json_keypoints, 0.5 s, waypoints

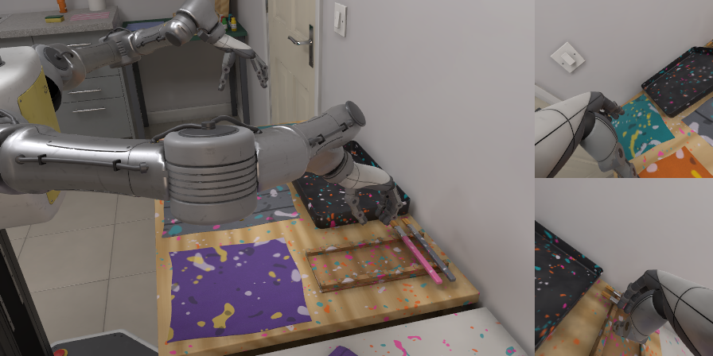R 741 -194 880, 14 0 -99, 99 -2 14, 22, tips 15 32 134, 25 70 135, 7 70 135, -11 70 132. L 578 347 1007, 0 0 -100, -100 0 0, 104, tips 9 10 133, 25 -112 135, 7 -113 135, -11 -113 131. Base. Camera 375 -924 1427, 18 85 -49, 97 -22 -4
{"right": {"points": [724.0, -194.2, 998.6, 720.5, -194.0, 876.8, 762.1, -194.8, 882.9], "thumb": [15.4, 31.5, 134.2], "index": [24.7, 69.8, 135.5], "middle": [6.7, 69.8, 135.4], "ring": [-11.2, 70.4, 131.8]}, "left": {"points": [578.4, 347.1, 1126.8, 516.4, 346.9, 1006.9, 640.1, 346.9, 1006.7], "thumb": [8.8, 9.9, 133.1], "index": [24.9, -112.5, 134.8], "middle": [6.5, -112.5, 135.3], "ring": [-11.3, -113.2, 131.3]}, "base": [0.0, 0.0, 0.000]}

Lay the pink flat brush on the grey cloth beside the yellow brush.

{"right": {"points": [776.7, -241.2, 981.3, 777.1, -240.6, 859.5, 818.6, -241.6, 866.9], "thumb": [15.3, 32.0, 134.2], "index": [24.8, 70.3, 135.6], "middle": [6.7, 69.5, 135.4], "ring": [-11.2, 70.0, 131.8]}, "left": {"points": [578.6, 347.0, 1126.7, 516.6, 347.0, 1006.8, 640.3, 346.9, 1006.6]}, "base": [-0.2, 0.0, 0.000]}
